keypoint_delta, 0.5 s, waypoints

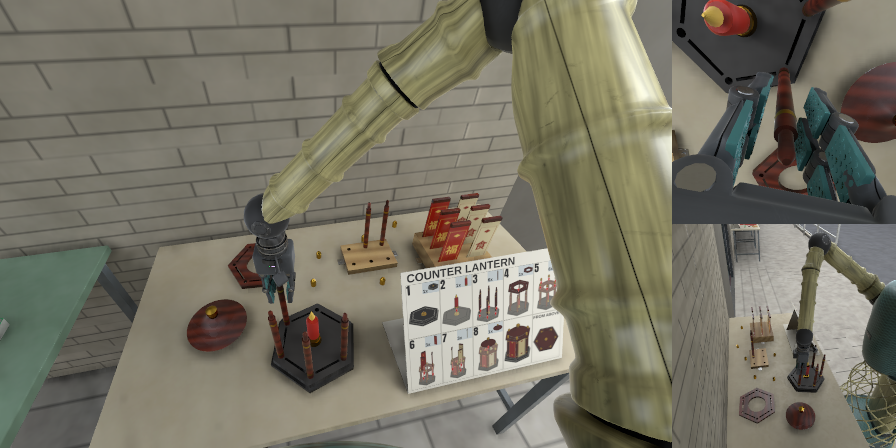R -133 584 440, -1 100 0, -100 -1 -4, 32. Base. Head -3 40. Camera 759, 0 65 76, 100 0 0

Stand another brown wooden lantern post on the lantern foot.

R505402506 B500500500
